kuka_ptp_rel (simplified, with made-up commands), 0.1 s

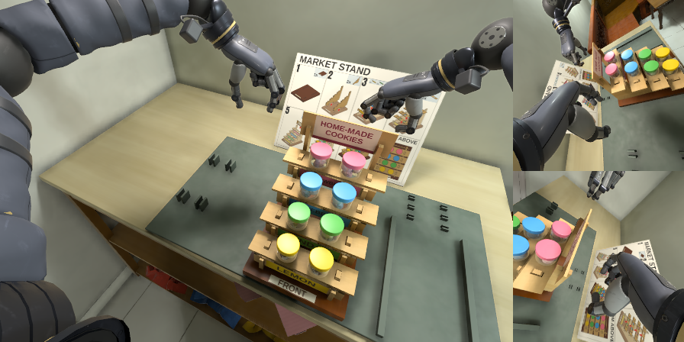R joints 92 21 -81 56 110 -71 -42, 661 -60 1034, 0 0 -100, 26 97 0, 26, tips 16 19 107, 16 75 108, 6 43 74, -10 40 66, -21 39 60. L joints 112 49 -106 80 -48 68 131, 579 218 1078, 0 -1 -100, -26 96 -1, 52, tips 15 -13 124, 24 -80 126, 6 -80 125, -10 -40 66, -22 -39 59. Torso joints 661. Base. Head 22 46. Camera 125 31 1374, 64 26 -72, 38 -93 0

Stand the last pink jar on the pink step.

R: PTP_REL {A1 0.00, A2 -0.06, A3 -0.01, A4 -0.08, A5 0.00, A6 -0.01, A7 -0.02}
R: GRIP(25.6)
L: PTP_REL {A1 -0.15, A2 0.05, A3 -0.02, A4 -0.09, A5 0.00, A6 -0.04, A7 -0.19}
L: GRIP(52.6)
